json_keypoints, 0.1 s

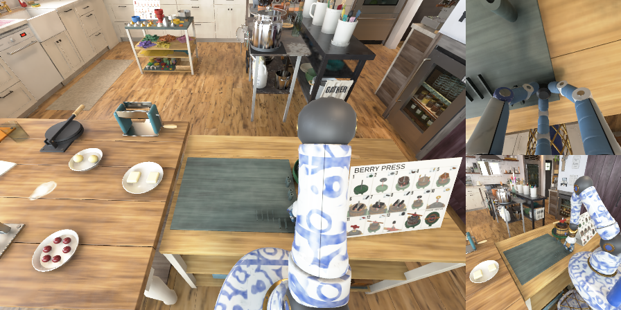R 363 -102 24, 0 0 -100, -71 -70 0, 19, tips 0 -17 147, 15 9 147, -16 9 147. Base. Camera 19 153 796, 68 1 -74, 2 -100 0
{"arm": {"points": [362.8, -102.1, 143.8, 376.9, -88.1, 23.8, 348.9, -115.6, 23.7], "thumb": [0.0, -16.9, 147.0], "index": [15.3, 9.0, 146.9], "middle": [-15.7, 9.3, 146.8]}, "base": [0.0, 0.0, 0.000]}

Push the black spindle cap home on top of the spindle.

{"arm": {"points": [362.9, -102.2, 143.7, 376.6, -88.6, 23.7, 349.4, -115.2, 23.6], "thumb": [0.0, 13.1, 127.0], "index": [-20.7, -12.0, 115.9], "middle": [19.3, -11.7, 116.8]}, "base": [0.0, 0.1, 0.001]}
